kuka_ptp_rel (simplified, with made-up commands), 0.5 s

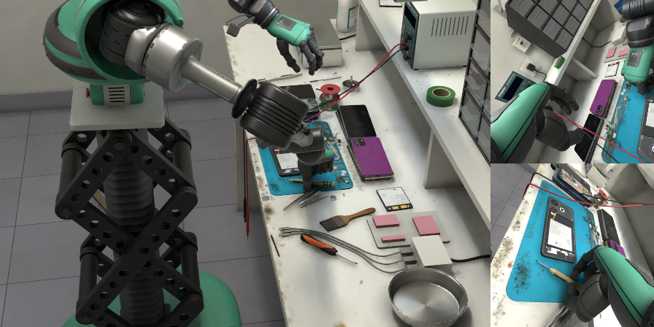R joints 73 35 -120 94 53 -15 13, 395 -40 760, 5 -1 -100, 36 93 1, 0, tips 18 35 106, 19 54 108, 7 45 63, -10 43 56, -22 41 51. L joints 13 65 -36 137 25 -47 24, 409 141 972, 35 0 -94, -73 63 -27, 31, tips 15 -24 124, 24 -69 125, 6 -70 125, -10 -41 66, -22 -39 59. Torso joints 340. Base. Camera 75 -1509 1888, 9 81 -58, 99 -12 -1

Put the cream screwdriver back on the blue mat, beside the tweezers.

R: PTP_REL {A1 -0.02, A2 0.03, A3 0.04, A4 0.04, A5 -0.06, A6 -0.03, A7 0.02}
R: GRIP(6.8)
R: SET_thumb({thumb_x -0.1, thumb_y -8.4, thumb_z 1.5})
R: SET_index({index_x -1.1, index_y 10.1, index_z 2.1})
